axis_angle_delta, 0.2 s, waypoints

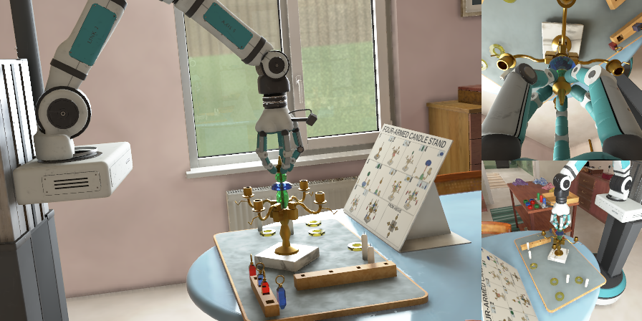R 547 108 262, 0 0 -100, -100 -3 0, 27, tips 0 -22 147, 20 -7 147, 12 17 147, -13 19 147, -20 -7 147. Base. Camera 434 -1369 543, 1 99 -17, 100 -3 -9

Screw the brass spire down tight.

position: 0.1 0.0 0.0; rotation: -0.03 0.03 -1.00 2.1; gripper: 1.8; thumb: 0.0 0.5 0.0; index: -0.1 0.1 0.0; middle: -0.3 -0.4 0.0; ring: 0.3 -0.4 0.0; little: 0.5 0.2 0.0
base: 0.0 0.0 0.0
